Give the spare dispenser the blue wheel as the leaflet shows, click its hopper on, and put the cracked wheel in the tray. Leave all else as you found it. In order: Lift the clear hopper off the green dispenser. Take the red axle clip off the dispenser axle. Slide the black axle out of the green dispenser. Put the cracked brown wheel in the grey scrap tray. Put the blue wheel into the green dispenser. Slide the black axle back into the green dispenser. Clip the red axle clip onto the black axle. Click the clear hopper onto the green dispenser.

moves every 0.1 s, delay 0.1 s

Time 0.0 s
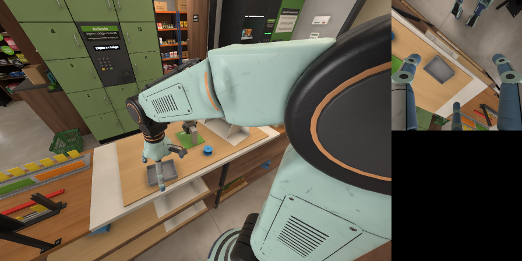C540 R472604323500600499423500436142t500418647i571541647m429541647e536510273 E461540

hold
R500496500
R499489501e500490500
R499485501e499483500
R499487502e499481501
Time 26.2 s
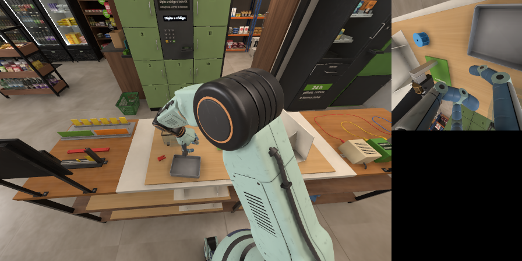C548 R510638355544589514424528559051t500528602i531518647m469518647e526527291 E496548

R554485533509525519500
R548486539509524518500
R545487544509524518500
R543487546509523517500
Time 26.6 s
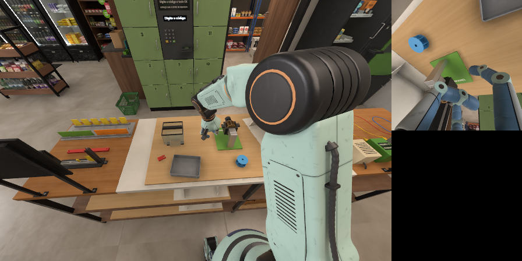C548 R532632371523596514448500586050t500528602i531518647m469518647e542524293 E496548

R542487547509522517500
R541488547509522517500
R538492544509521516500
R526506531507514511500
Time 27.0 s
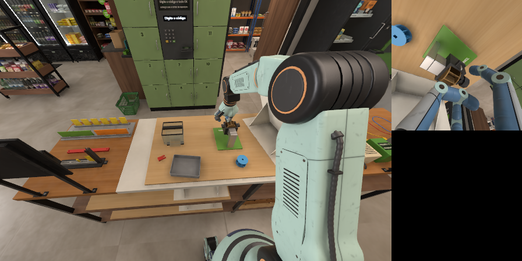C548 R547628389505598520478482596051t500528602i531518647m469518647e551527298 E496548

R512519515504506505500
R503517504
hold
R500501499500500500500
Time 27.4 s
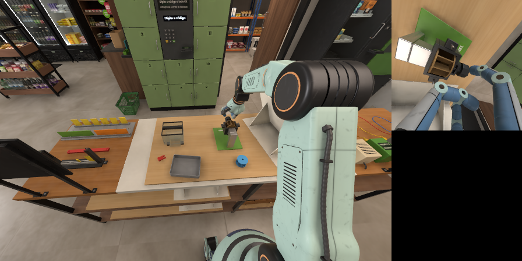C548 R554632397498597526493474596050t500528602i531518647m469518647e555532303 E496548

R500500500
hold
R499502501
R499510503
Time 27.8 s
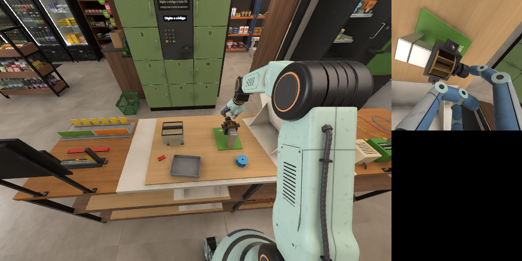C548 R554632397498597526494474596051t500528602i531518647m469518647e555532303 E496548

R498519505500499500500
R498523506
R499520506
R500512503
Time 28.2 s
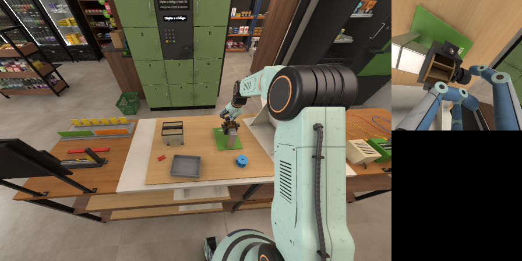C548 R553639399498597525493475596050t500528602i531518647m469518647e555535307 E496548

R500504501
hold
hold
Rt500499501i494497500m506496500
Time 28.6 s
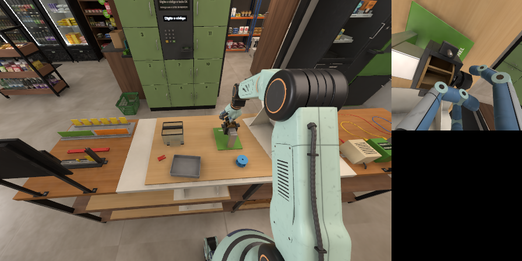C548 R553642400498597525493474596051t500529602i531518647m469518647e555537309 E496548

Rt500499502i496498501m504498501
Ri496498501m504498501
Rt500499498i496497501m504498501
Rt500499498i496497501m504497501
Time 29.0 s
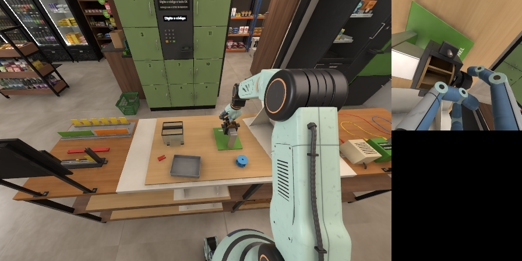C548 R553642400498597525493475596044t500528603i527516648m473516648e555537309 E496548

Rt500499498i496498501m504497501
Rt500499500i495498501m504498501
Rt500500503m505498501
Rt500501506i495499501
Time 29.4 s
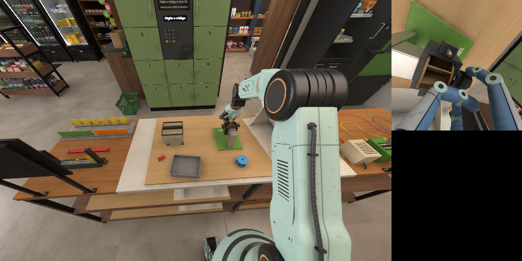C548 R553642400498597525493474596040t500527600i525514649m475514650e555537309 E496548

Rt500501503m505499501
Rt500501499i494499501m506500501
Rt500500496m507500500
hold
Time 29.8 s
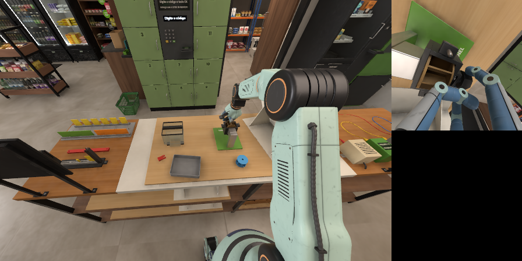C548 R553642400498597526493474596041t500529603i525514652m475514652e555537309 E496548

R500501503
R501501505
R500500506
R500499504t500500502
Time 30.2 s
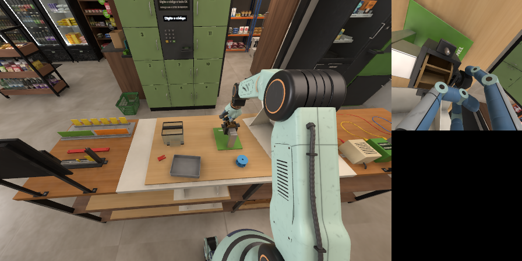C548 R554642402498597526493474596041t500528601i525513652m475514652e555538310 E496548

R500497503t500500501
R500496504t500500501
R500499506m506501499
R499502508
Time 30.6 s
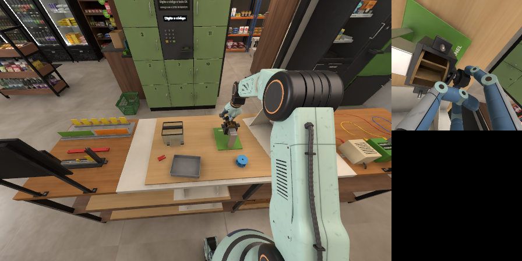C548 R554641403498597526493474596040t500528602i525512652m476513652e555538310 E496548

R499502512i494501499
R499501515
R499501511
hold
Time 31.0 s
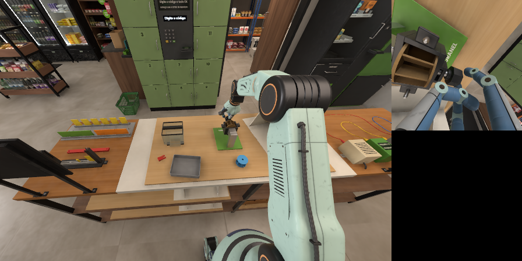C548 R553641408498597525493474596035t500528602i520513652m480515651e555542313 E496548

hold
hold
Ri505501499m494500499
hold
